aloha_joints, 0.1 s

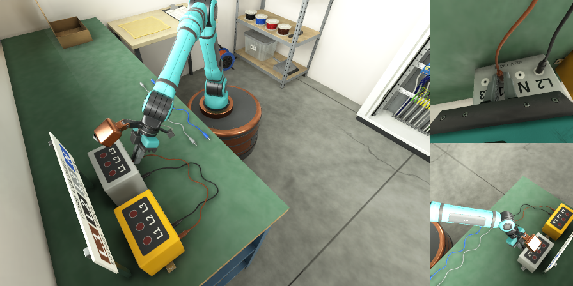R joints -59 18 88 -30 49 54, 581 705 55, 56 20 -81, -34 94 0, 11. Camera 432 1234 695, -18 -62 -77, -96 29 -1
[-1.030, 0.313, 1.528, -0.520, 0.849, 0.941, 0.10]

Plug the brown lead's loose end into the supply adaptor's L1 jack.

[-1.031, 0.308, 1.536, -0.524, 0.842, 0.948, 0.24]
